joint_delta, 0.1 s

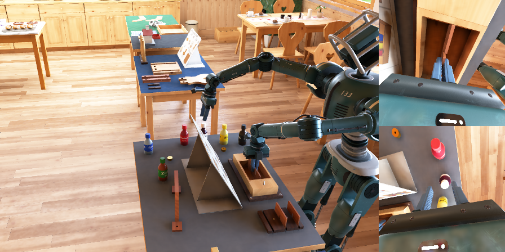R joints 101 43 -122 58 -71 62 9, 618 -401 1015, 21 1 -98, 1 -100 -1, 46. L joints 90 2 -118 77 -84 63 -16, 454 -32 905, 1 0 -100, -100 1 -1, 5. Torso joints 483. Base. Camera 1047 1312 1904, -18 -86 -47, -98 20 1

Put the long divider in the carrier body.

L499497500495503504497515
